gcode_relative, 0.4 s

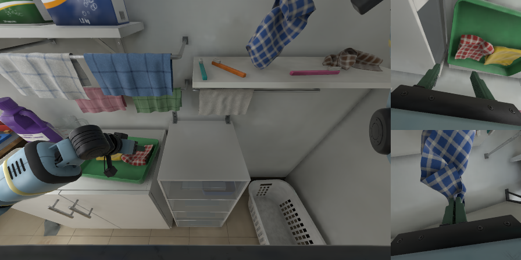R 570 -231 1455, 93 27 -24, -27 96 0, 2. L 499 260 970, 57 -8 -82, 13 99 -1, 69. Base. Head 0 43. Camera 151 0 1398, 73 0 -68, 0 -100 0

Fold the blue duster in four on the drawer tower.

T1 G91 G1 X-36.8 Y13.2 Z19.3 A0.7 B-1.9 C6.0 S0.2
T2 G91 G1 X-5.9 Y-4.5 Z10.0 A-0.5 B-3.3 C-2.3 S61.5
